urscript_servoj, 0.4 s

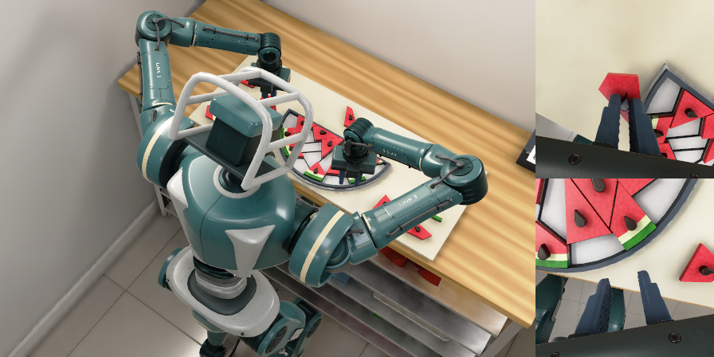R joints 112 33 -119 122 -82 67 55, 360 -109 83, 0 1 -100, 46 -89 -1, 30. L joints 110 47 -118 105 101 -74 76, 451 221 97, -1 -1 -100, 39 -92 0, 11. Torso joints 418. Base. Camera -519 -471 1521, 44 32 -84, 58 -81 0
servoj([1.9532, 0.5775, -2.0685, 2.1229, -1.4268, 1.1622, 0.9560]) # right
rq_move(185) # right
servoj([1.9217, 0.8209, -2.0554, 1.8341, 1.7591, -1.2973, 1.3239]) # left
rq_move(229) # left
set_torso([0.418])
set_base([0.000, 0.000, 0.0000])

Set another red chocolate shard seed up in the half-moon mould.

servoj([2.0200, 0.9556, -2.1786, 2.1961, -1.4922, 1.2297, 0.2915]) # right
servoj([1.8665, 0.4253, -1.9932, 1.6563, 1.8370, -1.2600, 1.9616]) # left
rq_move(236) # left
set_base([0.000, 0.000, 0.0001])
